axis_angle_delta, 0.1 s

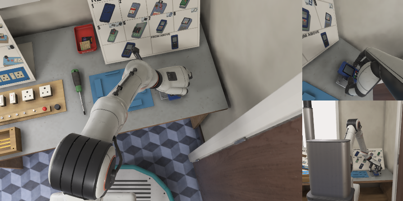R 608 -248 30, 5 0 -100, 24 -97 2, 27, tips 24 33 155, 23 99 157, 9 64 89, -14 62 79, -32 60 72. Camera 230 -174 1054, 29 1 -96, 0 -100 -1

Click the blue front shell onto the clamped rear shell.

position: 0.0 0.0 -0.1; rotation: 0.71 0.70 -0.10 0.1; gripper: 1.2; thumb: 0.1 1.3 -0.4; index: 0.2 -1.3 -0.5; middle: 0.0 0.0 0.0; ring: 0.0 0.0 0.0; little: 0.1 0.0 0.1
